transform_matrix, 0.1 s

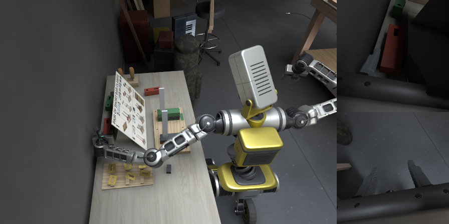R 386 -358 227, 40 -15 -91, -34 -94 0, 61. L 216 762 37, 89 4 -45, 4 -100 0, 52. Base. Camera -630 449 1102, 68 -5 -74, -8 -100 -1
right matrix: 0.851 -0.341 0.399 0.386 -0.308 -0.940 -0.145 -0.358 0.425 0.001 -0.905 0.227; gripper: 0.061
left matrix: 0.450 0.044 0.892 0.216 0.019 -0.999 0.040 0.762 0.893 -0.001 -0.450 0.037; gripper: 0.052
base: 0.000 0.000 0.000

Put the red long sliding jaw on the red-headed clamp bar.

left matrix: 0.450 0.044 0.892 0.216 0.019 -0.999 0.040 0.762 0.893 -0.001 -0.450 0.028
